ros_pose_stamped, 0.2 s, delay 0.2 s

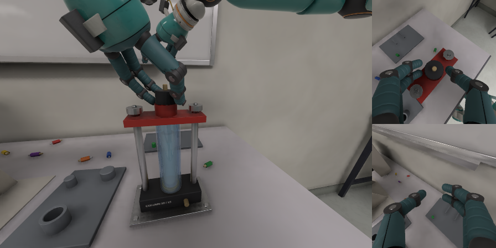R 591 -287 1104, 83 15 -53, 17 -98 0, 31, tips 0 -24 145, 12 24 147, -12 24 146. L 370 -185 1026, 9 -61 -79, -99 -15 0, 45, tips 0 32 146, 12 -31 147, -12 -31 146. Base. Head -42 21. Camera 177 -62 1059, 70 -62 -36, -67 -75 0
right_pose: {position: {x: 0.5910, y: -0.2867, z: 1.1038}, orientation: {x: -0.872, y: -0.076, z: -0.482, w: 0.044}}
right_gripper: {position: 0.0309}
right_thumb: {thumb_x: 0.0000, thumb_y: -0.0243, thumb_z: 0.1454}
right_index: {index_x: 0.0115, index_y: 0.0236, index_z: 0.1466}
right_middle: {middle_x: -0.0115, middle_y: 0.0237, middle_z: 0.1462}
left_pose: {position: {x: 0.3697, y: -0.1845, z: 1.0263}, orientation: {x: 0.716, y: -0.617, z: 0.248, w: 0.213}}
left_gripper: {position: 0.0453}
left_thumb: {thumb_x: 0.0000, thumb_y: 0.0316, thumb_z: 0.1455}
left_index: {index_x: 0.0115, index_y: -0.0306, index_z: 0.1468}
left_middle: {middle_x: -0.0115, middle_y: -0.0311, middle_z: 0.1465}
base: {forward: 0.0000, left: 0.0000, turn_left: 0.000}
head: {pan: -0.728, tilt: 0.366}

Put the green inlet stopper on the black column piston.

right_pose: {position: {x: 0.5931, y: -0.2818, z: 1.0545}, orientation: {x: -0.913, y: -0.099, z: -0.395, w: 0.034}}
right_gripper: {position: 0.0241}
right_thumb: {thumb_x: 0.0000, thumb_y: -0.0220, thumb_z: 0.1454}
right_index: {index_x: 0.0115, index_y: 0.0216, index_z: 0.1466}
right_middle: {middle_x: -0.0115, middle_y: 0.0227, middle_z: 0.1462}
left_pose: {position: {x: 0.3705, y: -0.1844, z: 1.0631}, orientation: {x: 0.720, y: -0.614, z: 0.244, w: 0.211}}
left_gripper: {position: 0.0452}
left_thumb: {thumb_x: 0.0000, thumb_y: 0.0315, thumb_z: 0.1455}
left_index: {index_x: 0.0115, index_y: -0.0308, index_z: 0.1468}
left_middle: {middle_x: -0.0115, middle_y: -0.0307, middle_z: 0.1465}
base: {forward: -0.0001, left: -0.0001, turn_left: -0.001}
head: {pan: -0.726, tilt: 0.366}
